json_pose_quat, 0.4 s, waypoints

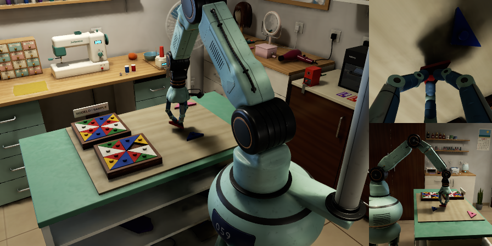R -188 -502 56, 0 0 -100, 99 13 0, 10, tips 0 -12 147, 12 7 147, -12 7 146. Base. Camera 592 374 672, -60 -65 -48, -73 68 -1
{"arm": {"position": [-0.188, -0.502, 0.056], "rotation": [0.001, 0.661, 0.750, -0.002], "gripper": 0.010, "thumb": [0.000, -0.012, 0.147], "index": [0.012, 0.007, 0.147], "middle": [-0.012, 0.007, 0.146]}, "base": [0.000, 0.000, 0.000]}

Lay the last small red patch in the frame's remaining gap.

{"arm": {"position": [-0.114, -0.497, 0.094], "rotation": [0.002, 0.512, 0.859, -0.003], "gripper": 0.000, "thumb": [0.000, -0.006, 0.144], "index": [0.005, 0.003, 0.143], "middle": [-0.005, 0.003, 0.143]}, "base": [0.000, 0.000, 0.001]}
